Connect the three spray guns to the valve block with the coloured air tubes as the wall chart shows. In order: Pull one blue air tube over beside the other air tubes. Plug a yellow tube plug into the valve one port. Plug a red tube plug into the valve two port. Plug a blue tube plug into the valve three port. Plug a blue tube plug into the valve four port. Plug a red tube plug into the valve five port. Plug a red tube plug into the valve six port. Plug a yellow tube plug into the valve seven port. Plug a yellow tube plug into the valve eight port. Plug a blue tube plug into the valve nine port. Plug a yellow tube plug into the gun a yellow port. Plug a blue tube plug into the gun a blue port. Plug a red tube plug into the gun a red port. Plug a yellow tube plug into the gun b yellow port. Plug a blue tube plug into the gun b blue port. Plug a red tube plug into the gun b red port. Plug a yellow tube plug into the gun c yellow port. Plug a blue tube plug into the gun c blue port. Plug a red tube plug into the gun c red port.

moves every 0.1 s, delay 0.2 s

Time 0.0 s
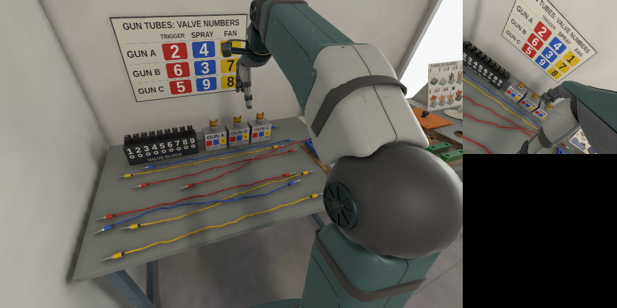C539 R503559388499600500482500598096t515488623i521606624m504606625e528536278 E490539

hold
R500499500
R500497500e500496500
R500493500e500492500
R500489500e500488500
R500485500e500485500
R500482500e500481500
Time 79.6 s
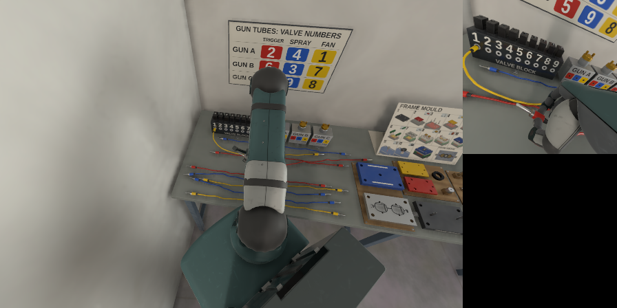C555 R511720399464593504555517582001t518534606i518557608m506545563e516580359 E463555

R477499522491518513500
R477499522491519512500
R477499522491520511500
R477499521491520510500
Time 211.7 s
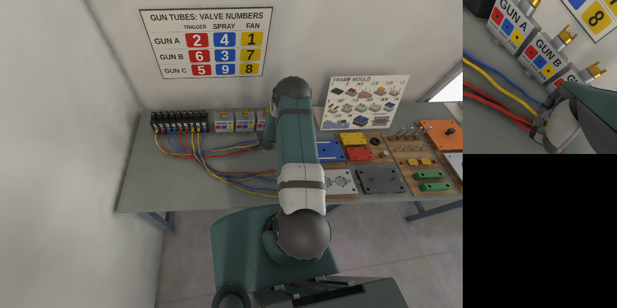C559 R532733400502600502502498600000t518537606i519553608m506545563e534594352 E490559

R502506480500512508500
R502510486500508506500
R501513493
R500511498500501501500
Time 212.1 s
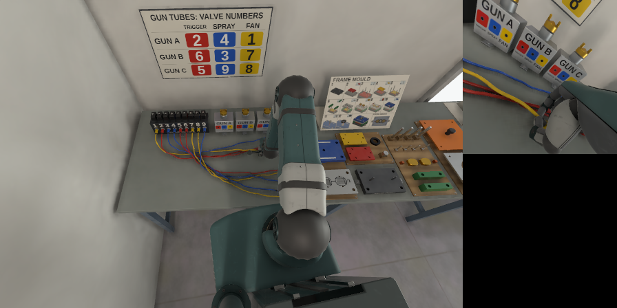C559 R533735391489599502520500598000t518537606i519553608m506545564e536596353 E490559

hold
hold
hold
hold
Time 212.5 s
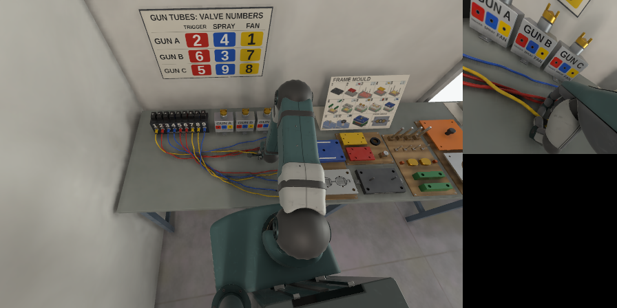C559 R533738390488599503522500597000t518537606i519553608m506545564e536598353 E490559

R500501500
Rt500499500i500502499m500499503
Rt500494501i499509500m500499504
R500500500t500491501i499512500m500499508
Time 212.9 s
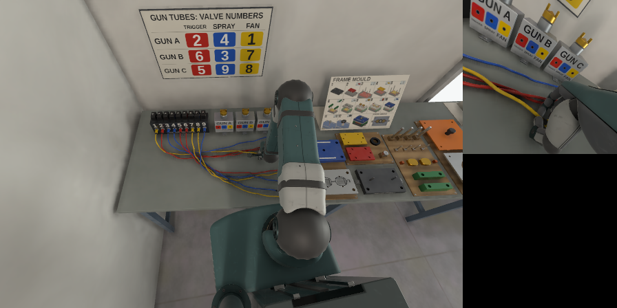C559 R533738390488599503522500597000t518537606i519553608m506545564e536599353 E490559

Ri499510500m500500507
Rm500500506
hold
hold
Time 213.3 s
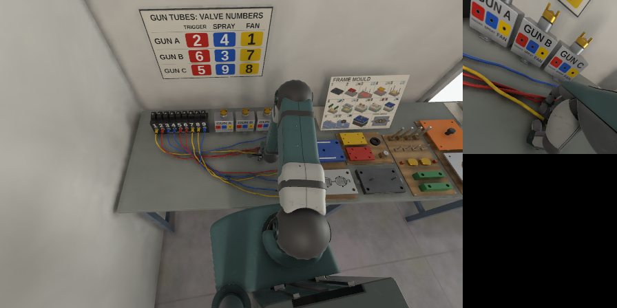C559 R533738390488599503522500597010t517529606i518565608m506543572e536599353 E490559

hold
hold
R502500500500498498500
R506500499499492493500
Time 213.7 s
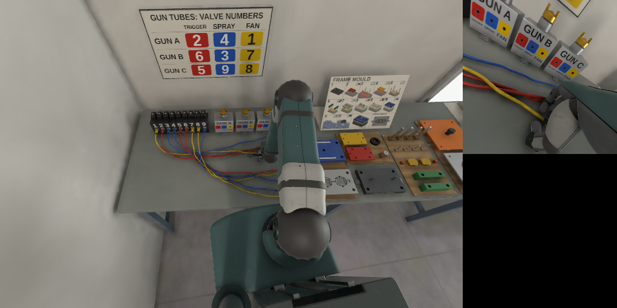C559 R533738390488599503522500597012t518528607i518566608m506543574e536599353 E490559

R509500498499487489500
R510499498499485488500
R510500498499486488500
R509500498499486488500
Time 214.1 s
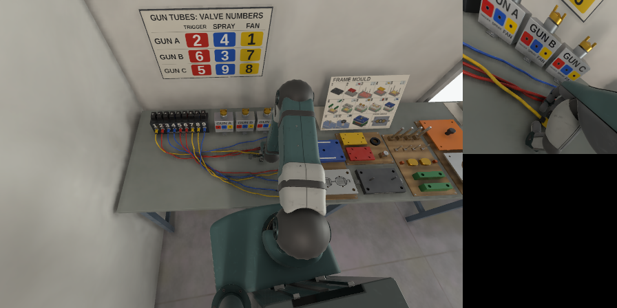C559 R536738390499600501509499600012t518528607i518566608m506543574e537598353 E490559

R508500498499488490500
hold
R502500500500498498500
hold
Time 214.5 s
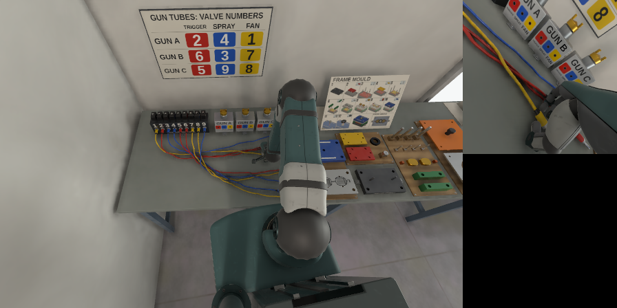C559 R540738389514599501491500600012t518528607i518566608m506543574e538597353 E490559

Rt500505500i500495500
hold
Ri500495500
Rt500502500i501495500
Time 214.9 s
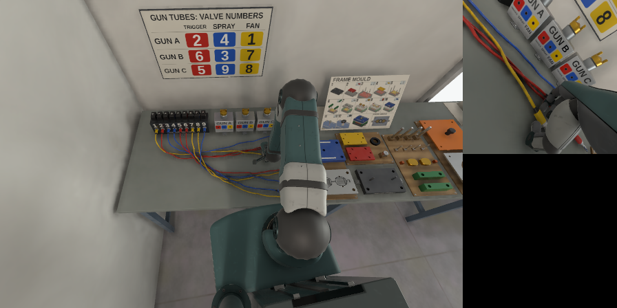C559 R540738389514599501490500600008t518530607i518564608m506543574e538597353 E490559

Ri501495500
Rt500498499i500499499
Rt500501498i500498498m500500499
Rt501505497i501495497m500500497
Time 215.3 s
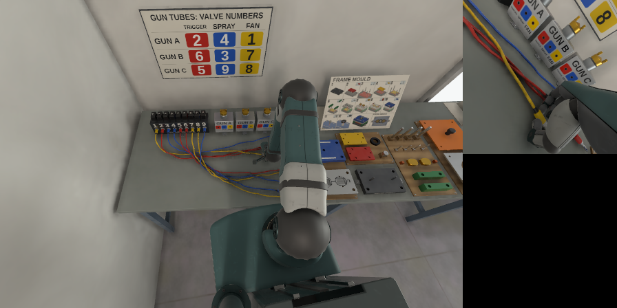C559 R540738389514599501490500600004t518532607i519559608m506543574e538597353 E490559

Rt501507497i501494497
Rm500500497
Rt500508497i501493497m500500497
Rm500500497
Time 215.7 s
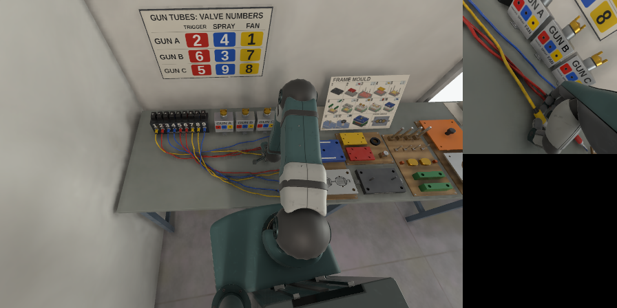C559 R540738389514599501490500600002t518533605i519558607m506543572e538598353 E490559

Ri501492497m500500497
Rt501507497m500500497
hold
Rm500500497
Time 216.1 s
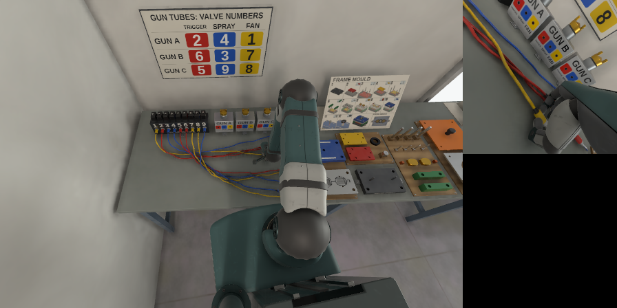C559 R540738389514599501490500600001t517534606i518558607m506543568e538598353 E490559

hold
R500496499t502510495i502490495m500501498
R500487499t502513493i503488493m500501498
R499475500498498499500t502514493i503487493
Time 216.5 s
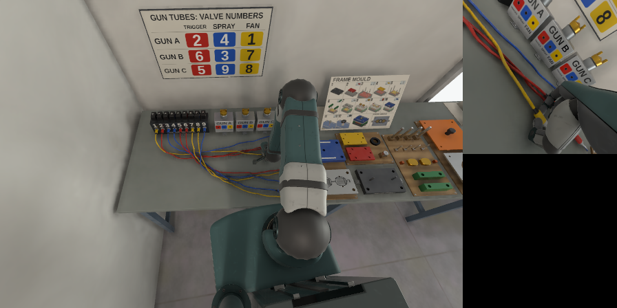C559 R540738389514599501491500600001t518534606i518557607m506544564e538597352 E490559

R499462502496494496500m500501499
R495458503494489494500i500487493
R487466505491484492500
R478478508490480491500
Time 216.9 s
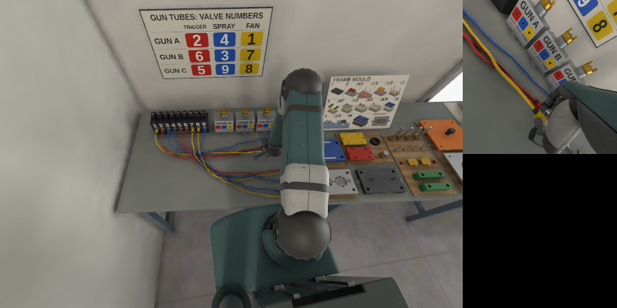C559 R539724389519598498482506598001t517535606i519557607m506545563e537583349 E490559

R473490510490478491500
R470497511491477492500
R469499511491477492500
R468499511491477493500
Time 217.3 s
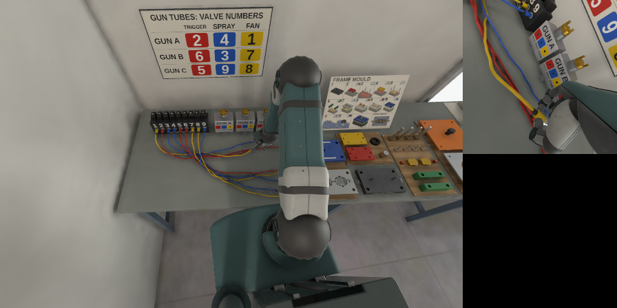C559 R530718393533594493455522587001t517535606i522557608m506545563e529577346 E490559

R468500511491477493500
R468500511492477493500
R468499510492477494500
R468499510492477494500
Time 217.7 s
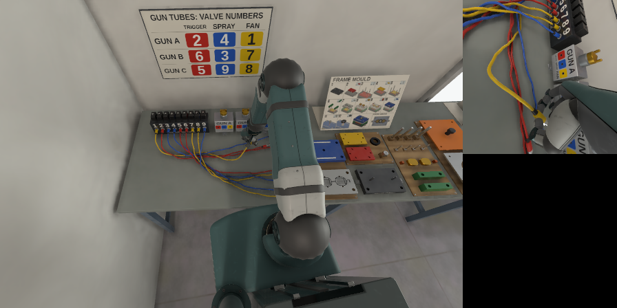C559 R518718398545589494433538564001t516535606i522557608m506545563e521580347 E490559

R468500510492477494500t505514493i500487492
R468500511492477494500
R468500511492477495500
R469500511492477495500
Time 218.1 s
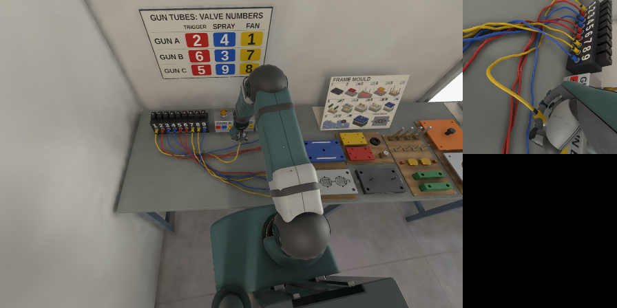C559 R505717402554584501420551533001t518534606i518557607m506545563e512585347 E490559

R469501511492477495500
R474506514492478496500
R485517519493483497500
R497524522494489498500
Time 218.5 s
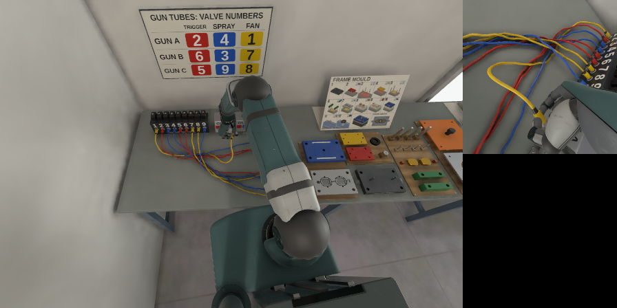C559 R493718408558581510419558500001t519534606i518557607m506545563e505595348 E490559

R504523518496494499500
R505515512
R503507505
hold
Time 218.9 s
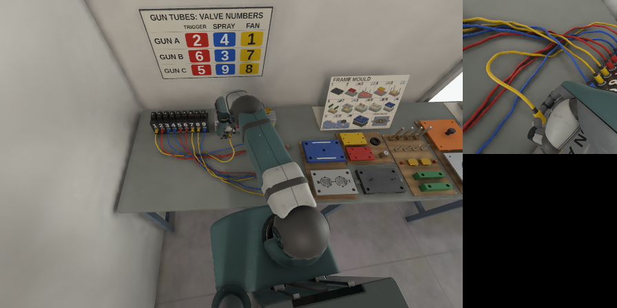C559 R493727415559580511421560487001t519534606i518557607m506545563e505612350 E490559

hold
R500499503503497501500
R500499506505495501500
R500499508504496501500
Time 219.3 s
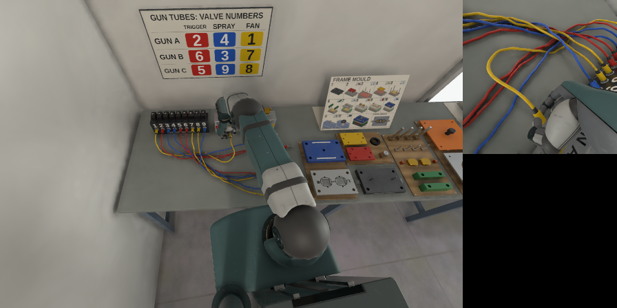C559 R493727416558580513421560487001t519534606i518557607m506545563e505612351 E490559

R500500509502498501500
R499500509501499500500
R499499508
R500499505
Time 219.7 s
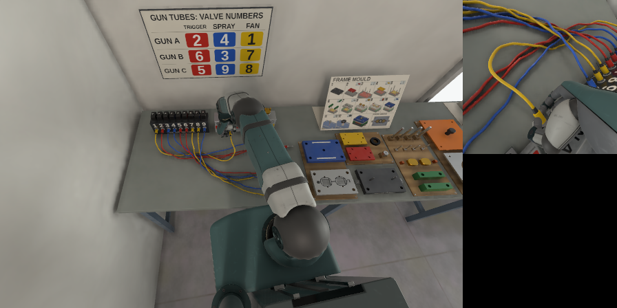C559 R493727419557580519421560486001t519534606i518557607m506545563e506613351 E490559

hold
hold
R500500500
hold
R500500500501500500500
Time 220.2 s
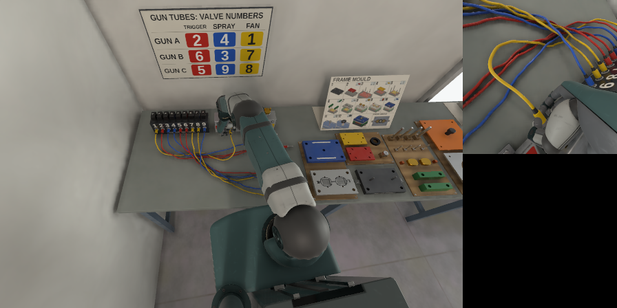C559 R493727421557580519421560486001t519534606i518557607m506545563e506614351 E490559

R500500500505499501500
R500500500509497503500
R500499500512496503500
R500499500512496503500
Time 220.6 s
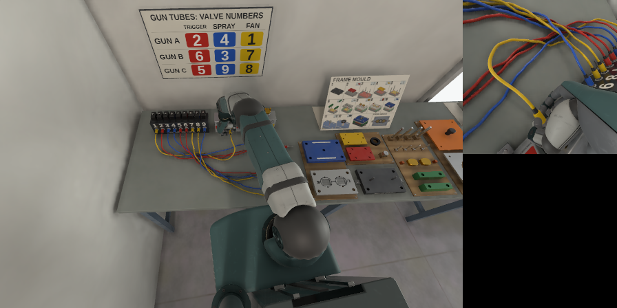C559 R493727421555579525420559488001t519534606i518557607m506545563e506610351 E490559

R500499500508498502500
hold
hold
R500499500501500500500
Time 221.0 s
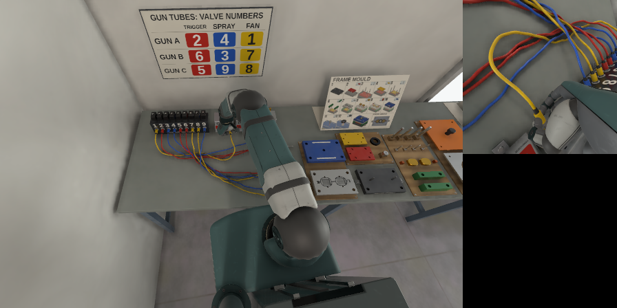C559 R493727421552578536419558492001t518534606i518557608m506545563e506605350 E490559

R500499501t504521488i505481487
R500499502t504527482i506476481
R500499504i507475480
R500499506t505527481i507474479
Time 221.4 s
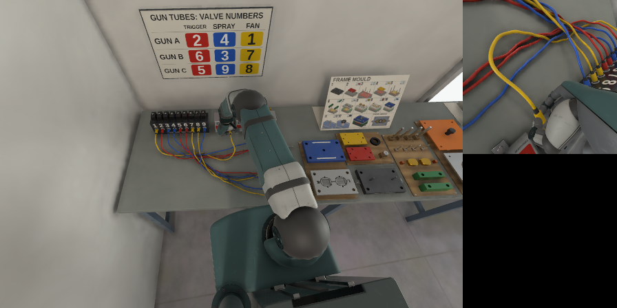C559 R493727422552577536419558492001t518535606i518557608m506545563e506605350 E490559

R500498507
R501498511
R501499513
R502499513
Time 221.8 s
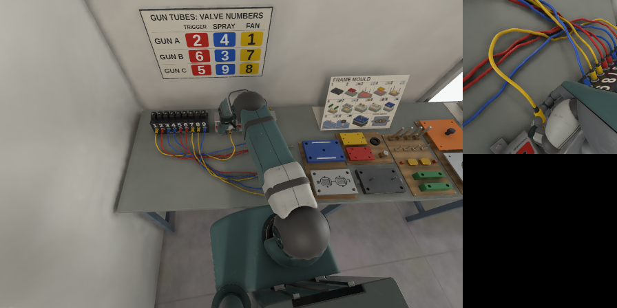C559 R493727424552577536419558492000t520536605i518557608m506545563e506607351 E490559

R501498513t503525483
R501498515
R501498516t501525482
hold
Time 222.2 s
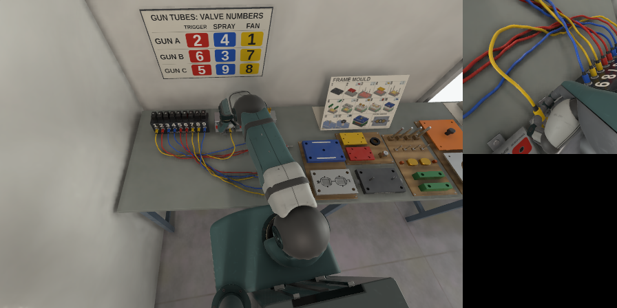C559 R493727427552577536419559491000t522537604i518558608m506545563e507610352 E490559

R501498513
hold
hold
hold
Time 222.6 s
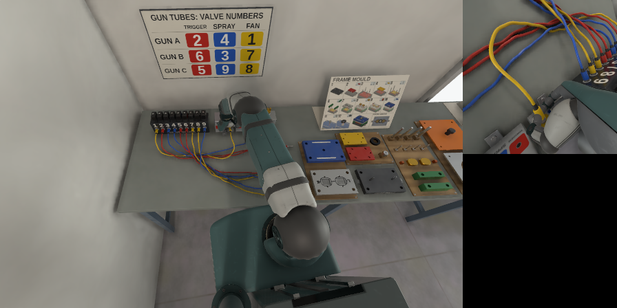C559 R493727428552577537419559491000t523537604i518558608m506545563e507611352 E490559

R500499504t499515492i504483490
R499499500t500501499i500497499
R499499499t500498500i500501500
R499500498t500497500i500503499
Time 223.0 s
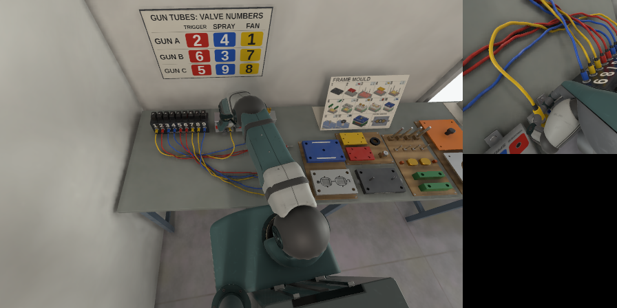C559 R493727428552577537419558492001t522536604i518558609m506545563e506610351 E490559

R499500494
R500500489499500500500
R501500486
R501500486t500499499
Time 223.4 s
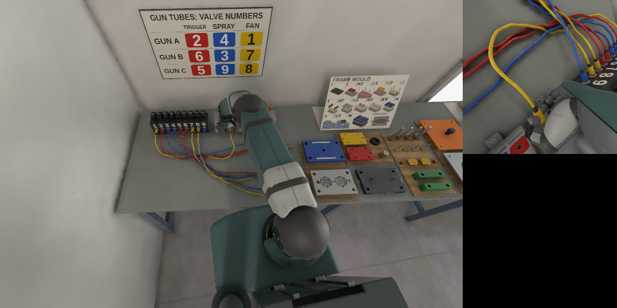C559 R492727425552577537419558492005t522533604i518561608m506545563e506608351 E490559

Rt499500500i500501500m500499502
R500500497t498500501m500499505
R500500499t497500502m500500506
Rt496504502i500495500m500499509
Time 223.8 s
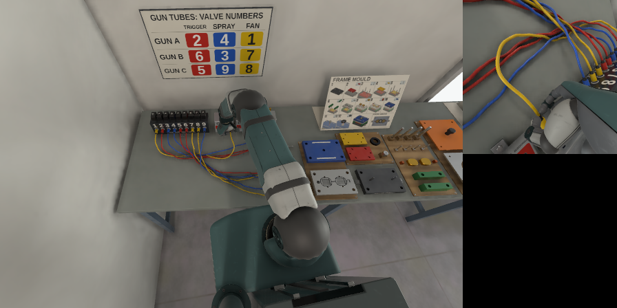C559 R493727422552577537419558492005t522533604i518562608m506544565e506605350 E490559

R501500500
Ri500495500
Ri501495500
Rt500497500i500499499
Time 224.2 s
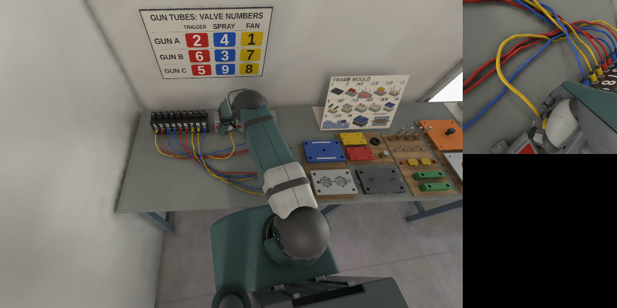C559 R493727422552577536419558492000t518536606i518558608m506543573e506604350 E490559

Rt500504497i501493496m500500499
Rt501512493i502487492m500500497
Rt502517490i504484489
Ri503485490m500500497
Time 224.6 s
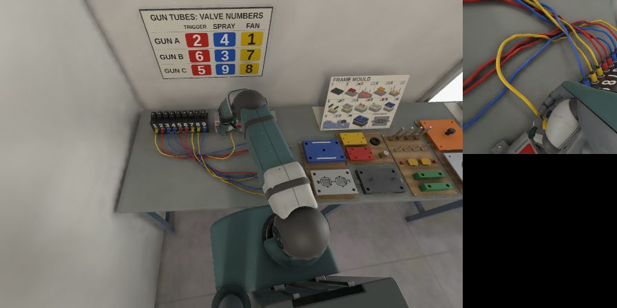C559 R493727422552577536419558492000t518537605i520555607m506543572e506605350 E490559

Rm500500497
R500499502t502513493i503487492m500500497
R501499506i503487492m500500497
R501499509t502514492i503486491m500500497
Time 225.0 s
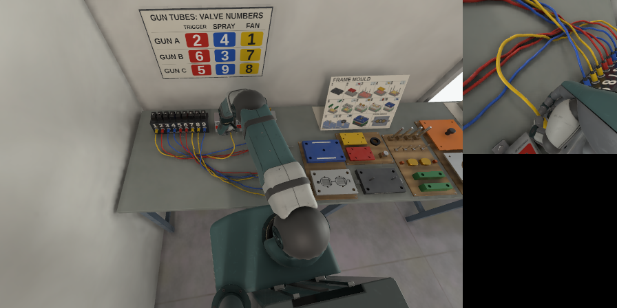C559 R493727422552577536419558492000t518537605i519554607m507543569e506605350 E490559

R501499512t502516491i504485490m500500497
R502499513i503485490m500500497
R502499513501501500500m500501498
R502499512t501515492m500501498
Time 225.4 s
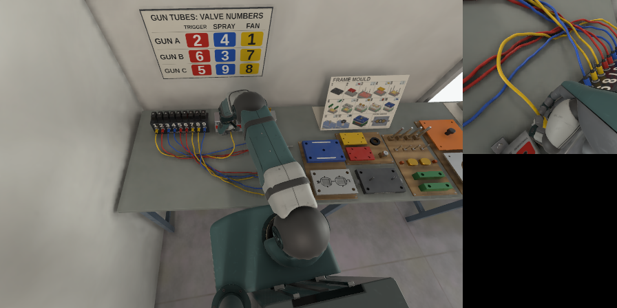C559 R493727424552577536419558491000t519538604i519554606m507543565e506607351 E490559

R501499512
R501499511
hold
hold
R501498512
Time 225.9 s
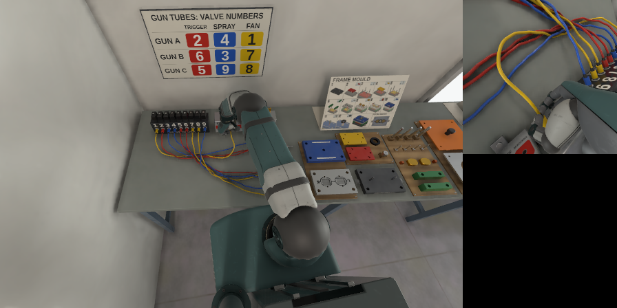C559 R494727425552577536419558491000t520538604i520555606m507544563e507607352 E490559

R501498513
R500498509
R500498504
R499499500
R499499497
